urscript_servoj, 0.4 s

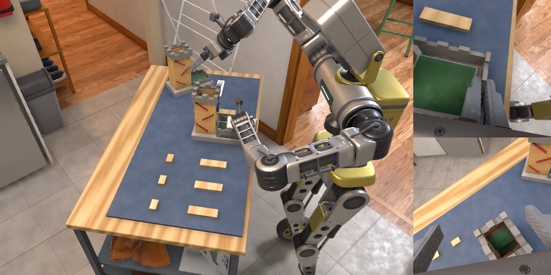R joints 136 33 -112 104 86 -89 -78, 501 -185 356, 59 -32 -74, -57 -81 -10, 110. L joints 81 15 -100 98 -80 37 -30, 347 -144 72, -16 -69 -71, -97 23 0, 5. Torso joints 476. Base. Camera 553 884 1001, -4 -72 -69, -100 7 0
servoj([2.3778, 0.5716, -1.9491, 1.8231, 1.5015, -1.5608, -1.3646]) # right
rq_move(1) # right
servoj([1.4079, 0.2538, -1.7513, 1.7118, -1.3928, 0.6507, -0.5188]) # left
rq_move(243) # left
set_torso([0.476])
set_base([0.000, 0.000, 0.0000])

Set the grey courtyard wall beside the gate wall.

servoj([1.3985, 0.2481, -1.7514, 1.6973, -1.3955, 0.6494, -0.5421]) # left
rq_move(255) # left
set_base([0.000, 0.000, -0.0001])
